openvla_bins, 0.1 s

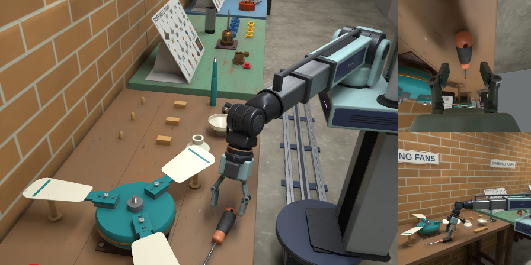R 73 188 925, -17 96 21, 91 24 -34, 63. Base. Camera 1601, 2 -84 -54

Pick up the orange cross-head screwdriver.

127 136 131 128 128 128 168 128 128 128
